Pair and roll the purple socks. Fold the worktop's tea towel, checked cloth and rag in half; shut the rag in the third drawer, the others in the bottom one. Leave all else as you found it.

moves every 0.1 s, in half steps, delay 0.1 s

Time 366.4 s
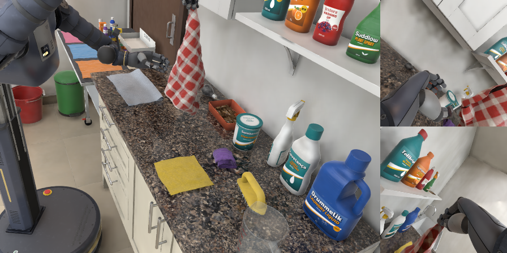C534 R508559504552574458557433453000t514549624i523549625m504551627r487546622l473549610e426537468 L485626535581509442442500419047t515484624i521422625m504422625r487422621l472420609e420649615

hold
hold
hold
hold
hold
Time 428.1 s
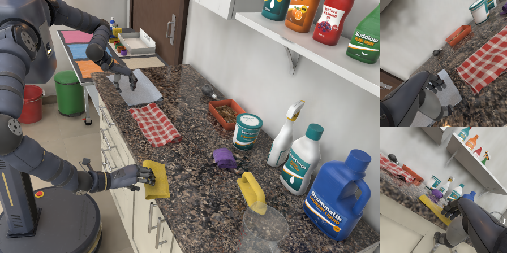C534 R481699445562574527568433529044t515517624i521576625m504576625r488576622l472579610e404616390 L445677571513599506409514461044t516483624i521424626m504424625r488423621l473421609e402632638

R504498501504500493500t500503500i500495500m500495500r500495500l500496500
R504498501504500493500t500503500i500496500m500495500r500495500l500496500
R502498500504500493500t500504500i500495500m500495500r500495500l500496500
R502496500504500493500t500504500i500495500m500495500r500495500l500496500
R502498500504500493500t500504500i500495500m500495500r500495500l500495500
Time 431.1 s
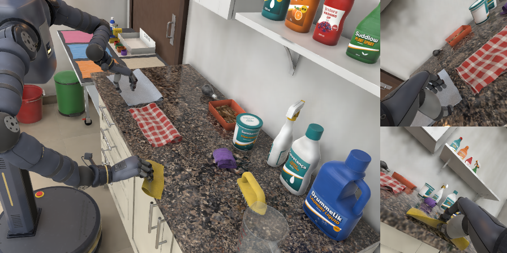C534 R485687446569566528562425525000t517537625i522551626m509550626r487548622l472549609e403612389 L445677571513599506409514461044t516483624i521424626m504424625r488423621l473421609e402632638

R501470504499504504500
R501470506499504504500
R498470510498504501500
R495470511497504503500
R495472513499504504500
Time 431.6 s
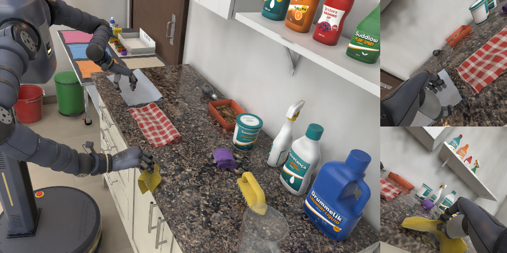C534 R484680448568569525564427524000t517537625i522551626m509550626r487548622l472549609e401608388 L445677571513599506409514461044t516483624i521424626m504424625r488423621l473421609e402632638

R492472517499504504500
R493478513
R496488507500502502500
hold
hold
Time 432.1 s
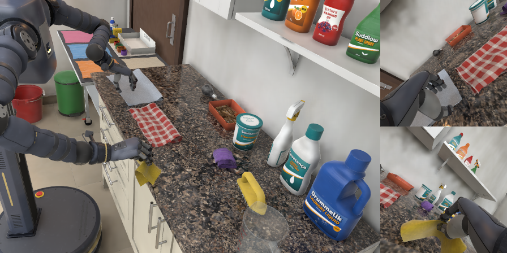C534 R483674450567571522567429522000t517537625i522551626m509550626r487548622l472549609e400604387 L445677571513599506409514461044t516483624i521424626m504424625r488423621l473421609e402632638

hold
hold
hold
hold
hold
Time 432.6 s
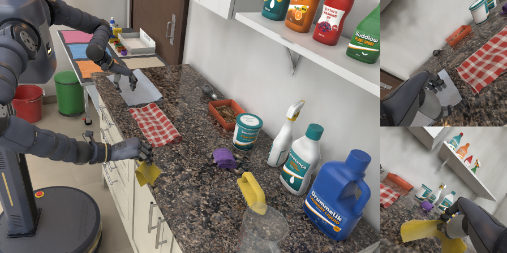C534 R483674450567571522567429522000t517537625i522551626m509550626r487548622l472549609e400604387 L445677571513599506409514461044t516483624i521424626m504424625r488423621l473421609e402632638

B492500500
B478500500
B462500500
B451500499
B445500499
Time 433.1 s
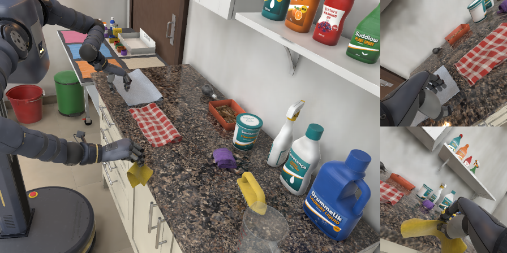C534 R473675449567571522568430522000t517537625i522551626m509550626r487548622l472549609e391604385 L435677569512599505409513461044t516483624i521424626m504424625r488423621l473421609e393632636

B447500499
B454500500
B467500500
B483500500
B491500506
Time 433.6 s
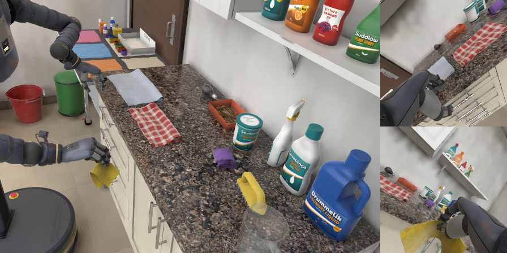C534 R447674443567570522567429522000t517537625i522551626m509550626r487548622l472549609e365604380 L409676564513599506409515461044t516483624i521424626m504424625r488423621l473421609e367632631

B485500521
B472499539
R491494502 L489496502 B460498554
R485490503 B453497563
L487496501 B450497564
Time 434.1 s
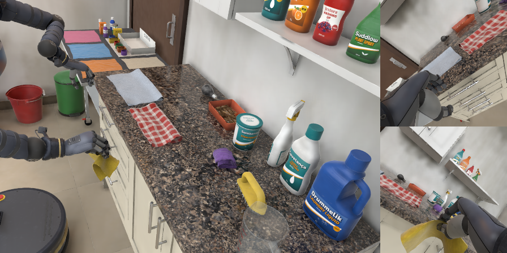C534 R444675458563571531564430530000t517537625i522551626m509550626r487548622l472549609e368604383 L391677572512599507414514450044t516483624i521424626m504424625r488423621l473421609e345632633

B453498559
B462498549
B474499536
L506502499 B487500517
R504502501
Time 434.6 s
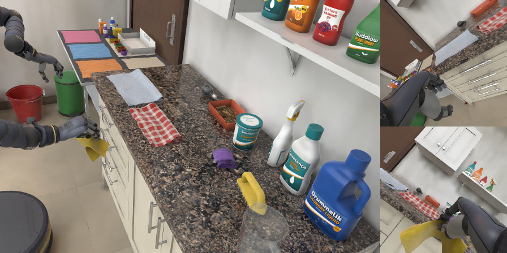C534 R431674476557571542557429541000t517537625i522551626m509550626r487548622l472549609e372604390 L358676579511599509425514435044t516483624i521424626m504424625r488423621l473421609e296632630

hold
hold
hold
hold
L498498500
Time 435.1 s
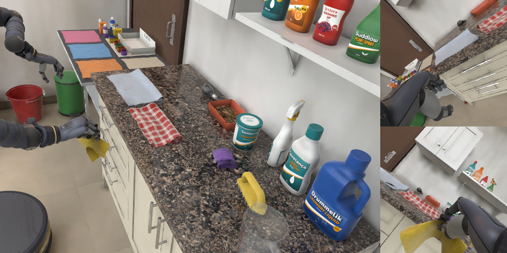C534 R432675475557571542558429541000t517537625i522551626m509550626r487548622l472549609e371604390 L359677579511599509425514435044t516483624i521424626m504424625r488423621l473421609e297632630

R500500500
hold
hold
hold
hold
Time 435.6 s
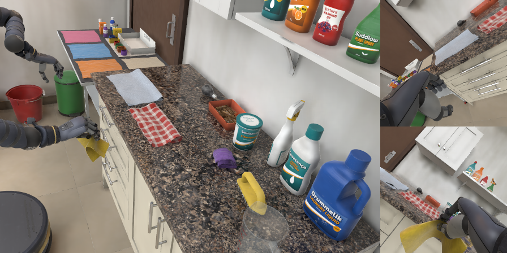C534 R432675476557571542557429541000t517537625i522551626m509550626r487548622l472549609e371604390 L359677579511599509425514435044t516483624i521424626m504424625r488423621l473421609e297632630

hold
hold
hold
hold
hold
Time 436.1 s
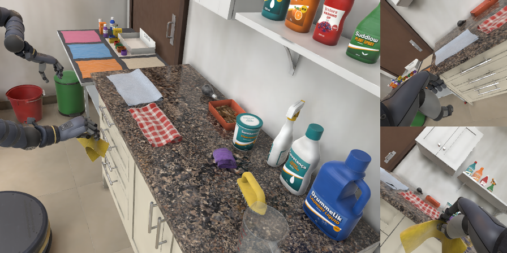C534 R432674476557571542557429541000t517537625i522551626m509550626r487548622l472549609e371604390 L359677579511599509425514435044t516483624i521424626m504424625r488423621l473421609e297632630

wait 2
R500502500 L500502500
R500506500e500506500 L500506500e500506500
R500514500e500514500 L500514500e500514500
R500522500e500522500 L500522500e500524500
R500528500e500530500 L500530500e500530500
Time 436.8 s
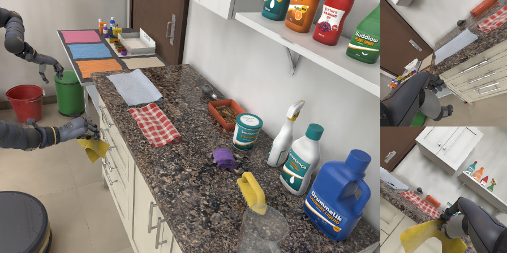C534 R432677476557571542557429541000t516537625i522551626m509550626r487548622l472549609e371607390 L359679579511599509425514435044t516483624i521424626m504424625r488423621l473421609e297635630

R500536500e500536500 L500536500e500536500
R500542500e500542500 L500542500e500540500
R500548500e501548502 L498548500e498546500
R500552500e501550502 L500552500e498548500
R500548502e501548502 L500550500e498546500
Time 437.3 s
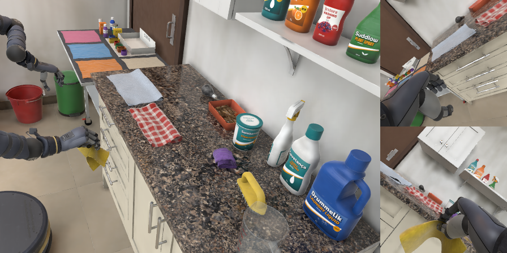C534 R432687475557571542558429541000t516537625i522551626m509550626r487548622l472549609e372616390 L359689579511599509425514435044t516483624i521424626m504424625r488423621l473421609e297643630

R500542502e500542500 L500542500e500542500
R500540500e500540500 L500538500e500540500
R500536500e498538500 L500536500e500538500
R498534500e500536500 L500536500e500538500
R498540500e500538500 L500540500e500540500
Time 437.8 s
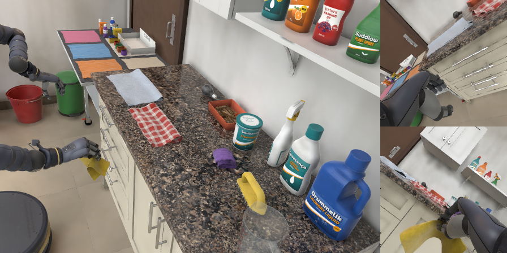C534 R432699476557571542557429541000t516537625i522551626m509550626r487548622l472549609e372629390 L359701579511599509425514435044t516483624i521424626m504424625r488423621l473421609e297657630

R500540500e500540500 L500540500e500540500
R500540500e500540500 L500538500e500538500
R500536500e500538500 L500536500e500538500
R500538500e500538500 L500538500e500538500
R500538500e500538500 L500540500e500538500
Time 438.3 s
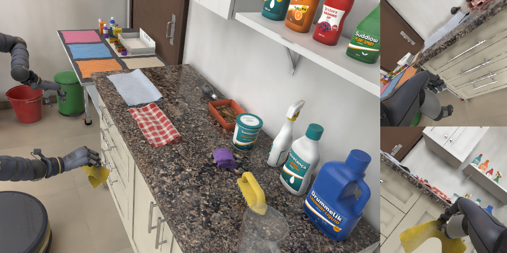C534 R432709476557571542557429541000t516537625i522551626m509550626r487548622l472549609e372638390 L359711579511599509425514435044t516483624i521424626m504424625r488423621l473421609e297665629

R500536500e500536500 L500536500e500536500
R500536500e500536500 L500536500e500536500
R500534500e500534500 L500534500e500536502
R498536500e500536500 L498536501e500538502
R500540500e500542500 L500540502e500540502
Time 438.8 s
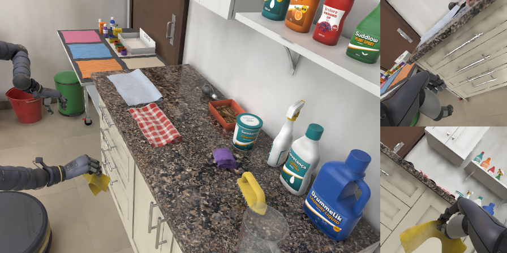C534 R432720476557571542557429541000t516537625i522551626m509550626r487548622l472549609e372650390 L359722579511599509425514435044t516483624i521424626m504424625r488423621l473421609e297677630

R500542500e498544500 L500542500e500542500
R500540500e500540500 L500540500e500540500
R500540500e500540500 L500540500e500540500
R500538502e500540500 L500540500e500540500
R498538501e500538500 L500538500e500540500
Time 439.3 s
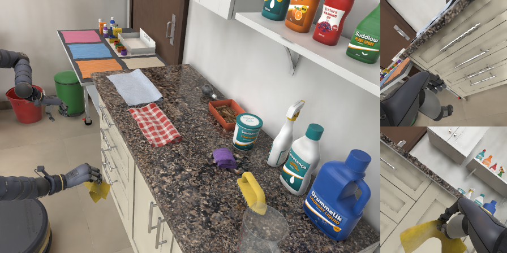C534 R432731475557571542557429541000t517537625i522551626m509550626r487548622l472549609e372661390 L359733579511599509425514435044t516483624i521424626m504424625r488423621l473421609e297688630

R500538500e500540500 L500538500e500540500
R500540498e500540500 L498540500e500540500
R500542500e500540500 L498542500e500540500
R500538500e500540500 L500540500e500540500
R500540500e500540500 L500540500e500540500
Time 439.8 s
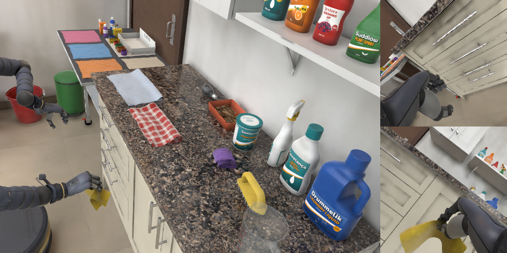C534 R432742476557571542557429541000t517537625i522551626m509550626r487548622l472549609e372672390 L359744579511599509425514435044t516483624i521424626m504424625r488423621l473421609e297699630

R500540500e500540500 L500540500e500540500
R500538500e500540500 L500538500e500540500
R500540500e500540500 L500538500e500540500
R500540500e500540500 L500540500e500540500
R500538500e500538500 L500538500e502540500
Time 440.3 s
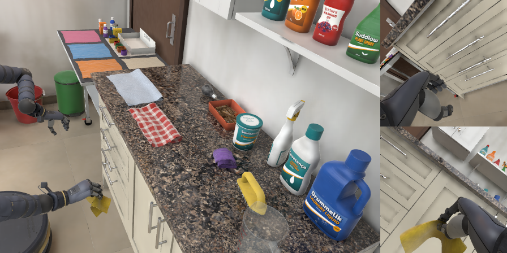C534 R432752476557571542557429541000t516537625i522551626m509550626r487548622l472549609e372682390 L359754579511599509425514435044t516483624i521424626m504424625r488423621l473421609e297710630

R500532500e499534498 L500532500e504538501
R500524500e497528497 L500524500e504532501
R498516500e499520498 L500518500e502522500
R498510500 L500510500
R500504500
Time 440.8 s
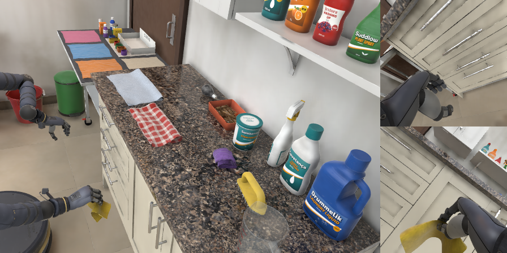C534 R432759476557571542557429541000t517537625i522551626m509550626r487548622l472549609e371689390 L359761579511599509425514435044t516483624i521424626m504424625r488423621l473421609e297717630

hold
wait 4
Lt501499500i500499500
Lt520489500i500490500m500493502r500498501
Lt545468490i502466494m500476504r499485502l498494500
Lt552447474i504444480m500444492r497463497l494482496
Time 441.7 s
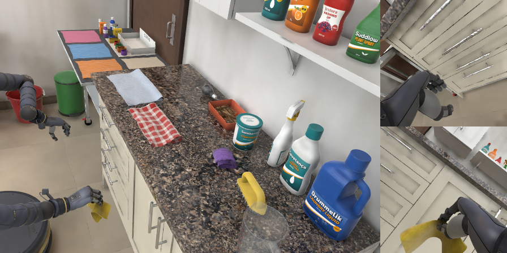C534 R432759476557571542557429541000t516537625i522551626m509550626r487548622l472549609e371689390 L359762579511599509425514435044t519481625i521422626m504423626r488423622l473421609e297717630

Lt532435458i505447474m500439482r496446485l490469487
Lt501441457i504466477m500455480r496450477l490467482
Lt487462472i502486487r498473484l493474481
Lt491485488i500498498m500489491r499487489l498490492
Lt495497499i499512509m500499499r500497497l500497497
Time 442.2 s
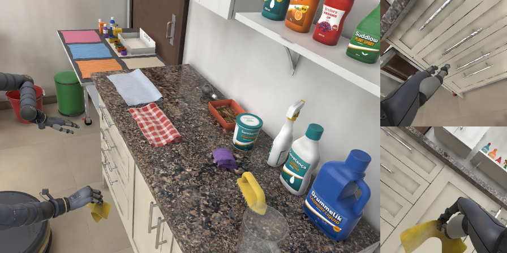C534 R432759476557571542557429541000t517537625i522551626m509550626r487548622l472549609e371689390 L359762579511599509425514435029t562400576i526358599m504354609r483361604l461381590e297717630

Lt502502502i498535515m501522510r501511506l501505504
Lt503504503i497550507m501550512r503538514l503521510
Lt503504503i498544498m501554503r503554506l505539507
Li499528492m500540493r502546496l506542499
Lt502502500m500519493r501526493
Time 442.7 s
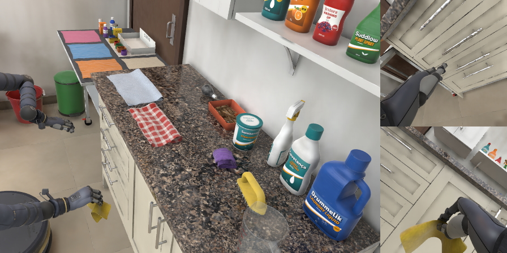C534 R432759476557571542557429541000t516537625i522551626m509550626r487548622l472549609e371689390 L359762579511599509425514435000t563403579i523412608m505403617r486404613l465411599e297717630

Lt501501501m500508496
Lt501501501r501504498l500504497
L504504499502502499500l500503498
L520518494507506489500r500502499
L533532489512508482500
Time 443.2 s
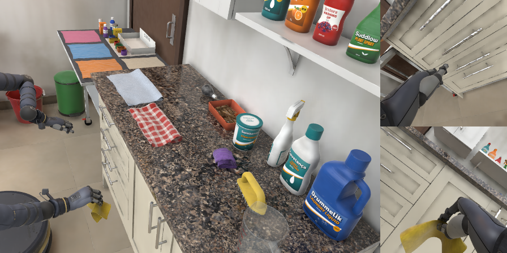C534 R432759476557571542557429541000t517537625i522551626m509550626r487548622l472549609e371689390 L359762579511599510425515436000t565404580i523419605m505416611r487421606l468430592e298717630

L540538489513510480500
L540536489513510480500
L537534490513510480500
L537532490513510480500e518516484
L537532492512508482500
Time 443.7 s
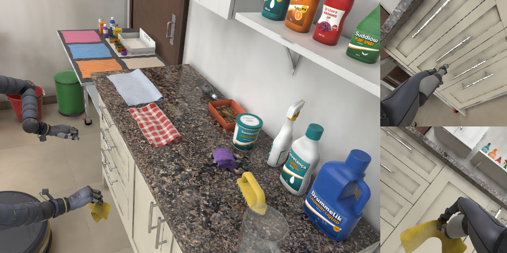C534 R432759476557571542557429541000t517537625i522551626m509550626r487548622l472549609e371689390 L370771576528594519424534445000t565404580i523419605m505416611r487422606l468432591e301723625

L537532492510508482500
L536530494510508482500
L536528494510508484500
L536528496510506486500
L536526496510504486500
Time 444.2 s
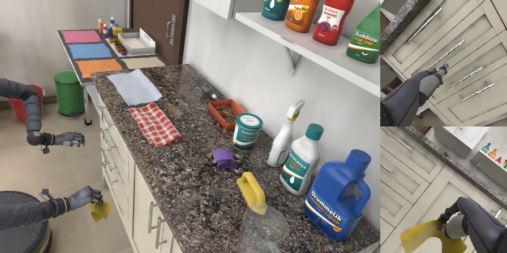C534 R432759476557571542557429541000t517537625i522551626m509550626r487548622l472549609e371689390 L382779574546585526427553457000t565404580i523419605m505416611r487422606l468432591e306728619

L533526498510504486500e520512478
L533524498508504485500e522510478
L535522498507504487500
L533522500507502489500
L533518501507502489500
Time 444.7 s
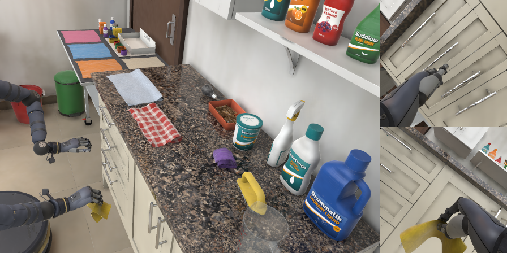C534 R432760476557571542557429541000t517537625i522551626m509550626r487548622l472549609e371689390 L390785574556577531433564463000t565404580i523419605m505416611r487422606l468432591e310731614

L533518501507502489500
L533518501507502489500
L533518501505500489500
L532516503504500491500
L532514503504500493500e520506478
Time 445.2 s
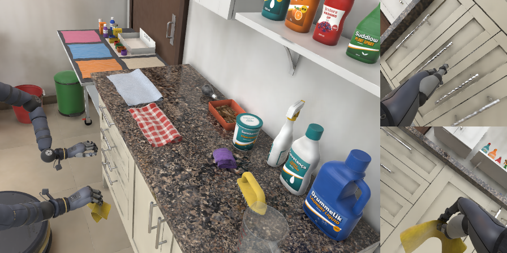C534 R432759476557571542557429541000t516537625i522551626m509550626r487548622l472549609e371689390 L401790574564568535440573468000t565404580i523419605m505416611r487422606l468432591e315736607

L530512503504502493500e520504478
L530512505504502493500e518506477
L530512505504500493500e516506477
L525510506504500493500
L514504503501500496500
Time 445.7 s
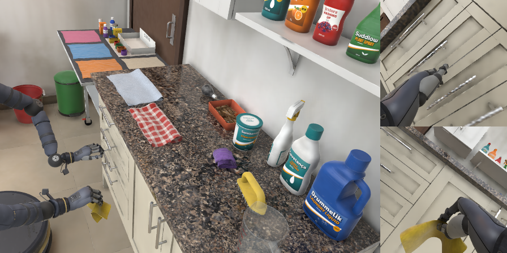C534 R432760476557571542557429541000t517537625i522551626m509550626r487548622l472549609e371689390 L408793576569563536444578471000t565404580i523419605m505416611r487422606l468432591e319737602

hold
hold
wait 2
Ll499502501
Ll500504503
Ll502504503
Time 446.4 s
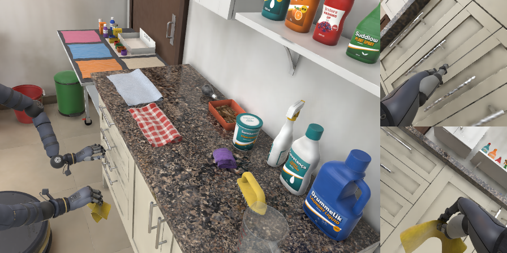C534 R432759476557571542557429541000t516537625i522551626m509550626r487548622l472549609e371689390 L410794576570562536445579471000t565404580i523419605m505416611r487422606l468432592e319737600

Ll502504502
Ll502504502
Ll501505502
Ll501505502
Ll501505502
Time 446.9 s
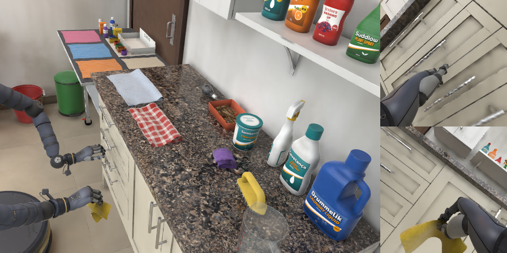C534 R432759476557571542557429541000t516537625i522551626m509550626r487548622l472549609e371689390 L410794576570562537445579471000t565404580i523419605m505416611r487422606l470438596e319737600

Ll501505502
hold
Ll500501502
Ll500499502
L502502500l500498503
L513506505502500499500
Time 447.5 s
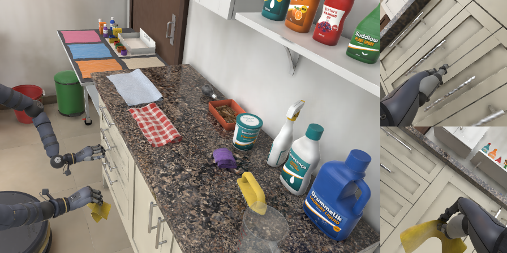C534 R432759476557571542557429541000t516537625i522551626m509550626r487548622l472549609e371689390 L410794576570562537445579471000t565404580i523419605m505416611r487422606l471443600e319737600

L525510508503500495500l499498502
L527512508503500495500l499497502
L523512507501500496500l499497502
L519512507501500496500l500497502
L513514505l500498502
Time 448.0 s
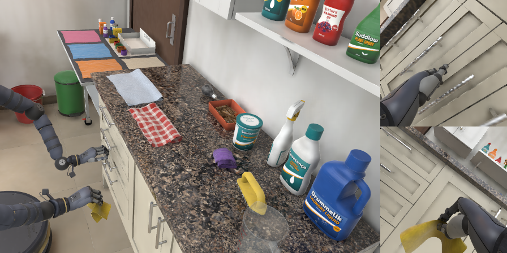C534 R432760476557571542557429541000t517537625i522551626m509550626r487548622l472549609e371689390 L416796578572559538448581473000t565404580i523419605m505416611r487422606l471440603e322739596

L509516504l500498502
L507516504l500498502
L505516503l499497502
L503520503500500500500l499498502
L503522503l499499502
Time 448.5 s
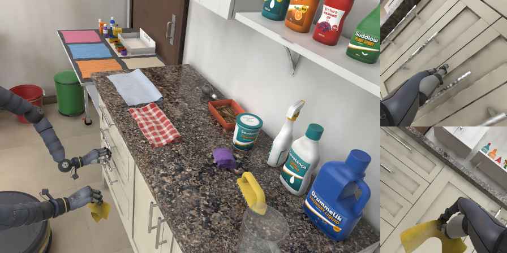C534 R432759475557571542557429541000t516537625i522551626m509550626r487548622l472549609e371689390 L419800579572557538449582474000t565404580i523419605m505416611r487422606l471433607e323741590

L500522500
L498518500l500502501
L496518499l500503501
L496520499l500504501
L497522497l500505501
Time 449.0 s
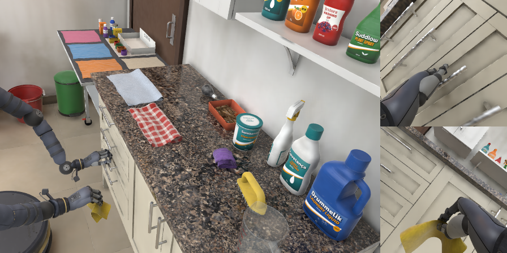C534 R432759475557571542557429541000t517537625i522551626m509550626r487548622l472549609e371689390 L419804579573557538449582474000t565404580i523419605m505416611r487422606l470427609e323743586

L497524497l500505501
L497526497l500505501
L496524499l500505502
Ll500505502
Ll500505502
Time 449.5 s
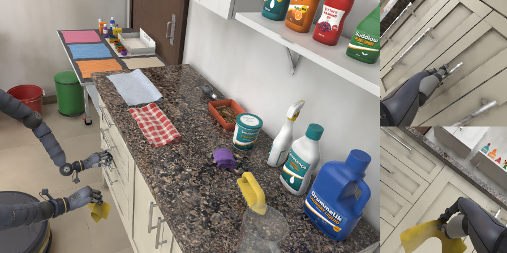C534 R431759475557571542557429541000t517537625i522551626m509550626r487548622l472549609e371689390 L419806579573556540449583476000t565404580i523419605m505416611r487422606l469417609e323743584

Ll499505502
L498514500l499505502
L498506500l499505502
L498500501l500510503
L500500502l501513503
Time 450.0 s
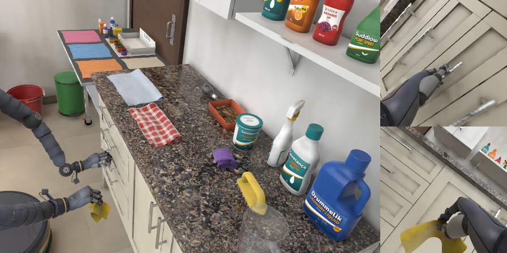C534 R431759475557571542557429541000t517537625i522551626m509550626r487548622l472549609e371689390 L419806579572557539449582475000t565404580i523419605m505416611r487422606l467409608e323743585

Ll501511503
Ll501508502
Ll501506501
Ll500498499
Ll500491497
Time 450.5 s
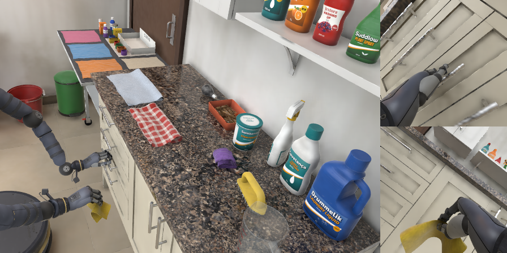C534 R431759475557571542557429541000t517537625i522551626m509550626r487548622l472549609e371689390 L419805579572557539449582475000t565404580i523419605m505416611r487422606l468413610e323743586

Ll499494498
Ll499495498
L500502500l498495498
Ll497496498
Ll496496498
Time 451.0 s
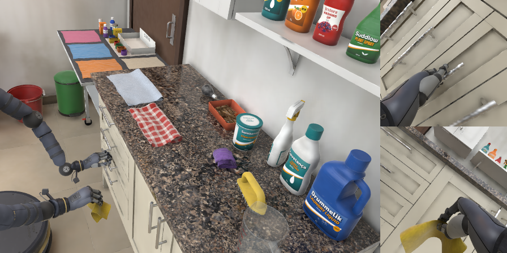C534 R432759475557571542557429541000t517537625i522551626m509550626r487548622l472549609e371689390 L419806579572557538449582474000t565404580i523419605m505416611r487422606l468405607e323743585

Ll498495497
Ll499492495
Ll500491495
Ll500489493
Ll500491494
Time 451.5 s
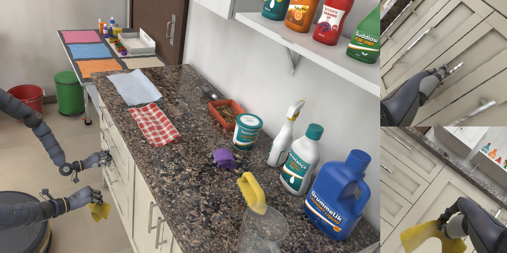C534 R432759476557571542557429541000t517537625i522551626m509550626r487548622l472549609e371689390 L419806579572557538449582473000t565404580i523419605m505416611r487422606l464395601e323743585

hold
hold
L496504499
L495508497
L495508497
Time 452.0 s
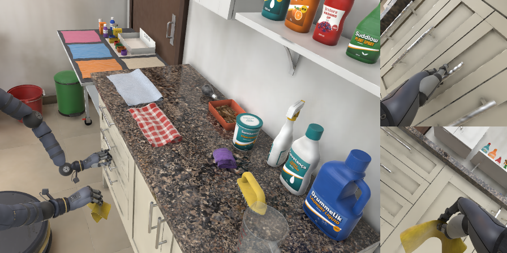C534 R432759476557571542557429541000t517537625i522551626m509550626r487548622l472549609e371689390 L418806579572557538449582473000t565404580i523419605m505416611r487422606l464386595e322744585

hold
hold
hold
L496500499
L495500497
L493500496e502496500
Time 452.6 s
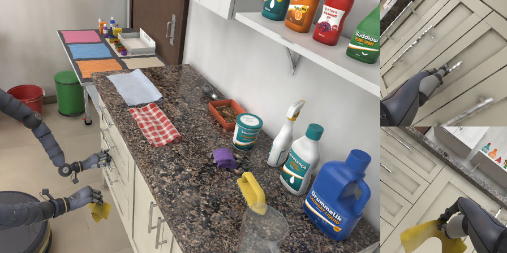C534 R432759476557571542557429541000t517537625i522551626m509550626r487548622l472549609e371689390 L418807579572558538449582473000t565404580i523419605m505416611r487421606l464386595e322744584

L489500493
L485498492
L484500490
L480498487
L477498486
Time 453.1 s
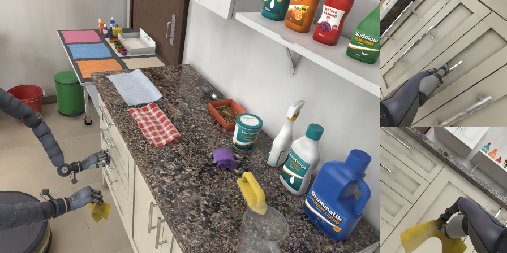C534 R432760476557571542558430541000t517537625i522551626m509550626r487548622l472549609e371689390 L416808578572559538448581473000t565404580i523417606m505416611r487419607l464386595e322743586

L473498483
L471498483
L471498483
L471498485500500498500r500502499
L473500485r500501499
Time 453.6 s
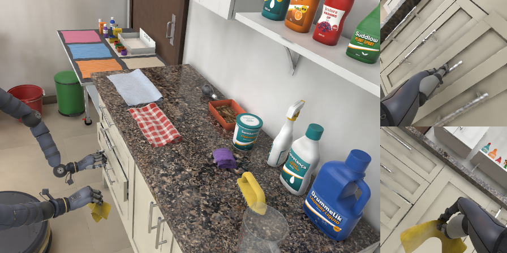C534 R432760476557571542557429541000t517537625i522551626m509550626r487548622l472549609e371689390 L411807575572559538448581473000t565404580i523418606m505416611r487421607l464386595e320744588

L473500485
L469498482
L469498482500500500500
L478500489
hold
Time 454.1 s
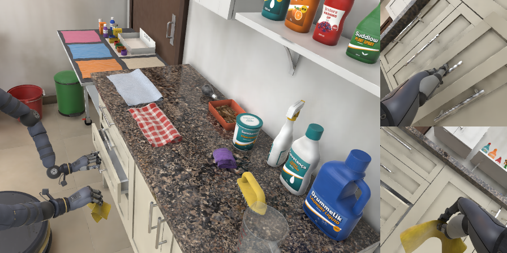C534 R432760476557571542557429541000t517537625i522551626m509550626r487548622l472549609e371689390 L404808572571559537447580473000t565404580i523419606m505416611r486421606l464386595e316745590

hold
L499498498
L495498497
L478498489500500500500e497500505
L458498478500500502500e489502510
L445498471i500501499e481506510
